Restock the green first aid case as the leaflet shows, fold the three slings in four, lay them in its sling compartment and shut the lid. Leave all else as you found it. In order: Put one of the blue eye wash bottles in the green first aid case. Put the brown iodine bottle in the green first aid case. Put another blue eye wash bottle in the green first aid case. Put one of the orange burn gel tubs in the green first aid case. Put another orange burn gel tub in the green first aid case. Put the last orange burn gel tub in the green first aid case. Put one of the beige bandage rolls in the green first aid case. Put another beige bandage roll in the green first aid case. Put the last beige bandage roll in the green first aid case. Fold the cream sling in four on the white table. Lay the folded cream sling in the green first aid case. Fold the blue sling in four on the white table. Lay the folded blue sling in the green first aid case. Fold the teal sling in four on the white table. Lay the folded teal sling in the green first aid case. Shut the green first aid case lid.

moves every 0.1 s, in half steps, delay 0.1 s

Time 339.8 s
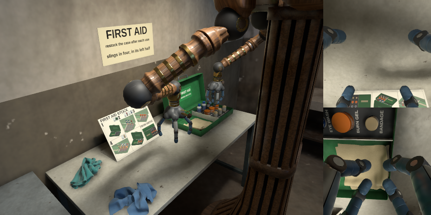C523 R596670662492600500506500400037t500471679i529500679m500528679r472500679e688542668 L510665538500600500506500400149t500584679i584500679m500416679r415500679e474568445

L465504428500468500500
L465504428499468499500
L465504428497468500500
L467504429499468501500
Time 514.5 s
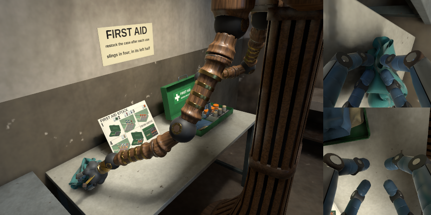C523 R558669598500600500489500401045t500468679i532500679m500532679r468500679e651597645 L381709493429564528432446451022t500521679i521500680m500479679r479500679e517609447

Lt500495500i493500499m500506499r506500499
Lt500495500i494500500m500506500r506500500
Lt500495500i495500500m500505500r505500500
Lt500495500i494500500m500505500r505500500
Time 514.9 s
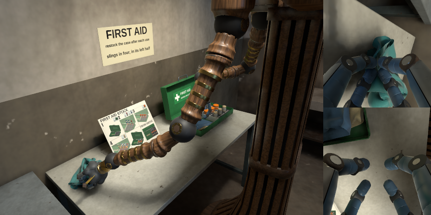C523 R558669598500600500489500401045t500468679i532500679m500532679r468500679e651597645 L381709493429564528432446451010t500515679i513500679m500486679r485500679e517609447

Lt500495500i493500499m500507499r507499499
Lt500494500i492500501m500508499r507499499
Lt500494499i491500499m500510500r510499500
Lt500493499i491500498m499511499r511499499
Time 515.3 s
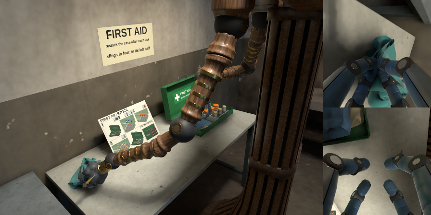C523 R558669598500600500489500401045t500468679i532500679m500532679r468500679e651597645 L381709493429564528432446451004t500511680i511500682m501488681r487501681e517609447

Lt500490499m499506496r512499497
Lt500486493i479500490m499522489r522499489
Lt500477485i464500479m499537479r537499479
Lt500471478i454501468m499548469r547500468
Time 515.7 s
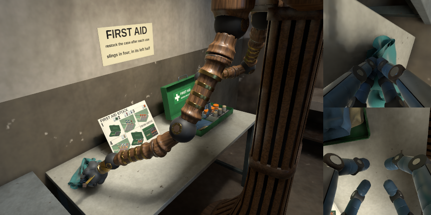C523 R558669598500600500489500401045t500468679i532500679m500532679r468500679e651597645 L381709493429564528432446451002t500509683i511499684m501487684r489500684e517609447

Li455501469
Lt500471480
hold
hold
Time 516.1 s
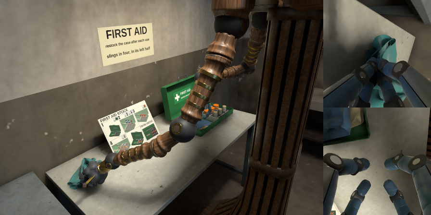C523 R558669598500600500489500401045t500468679i532500679m500532679r468500679e651597645 L381709493429564528432446451000t500510681i509500683m501490684r490501683e517609447

hold
hold
hold
hold
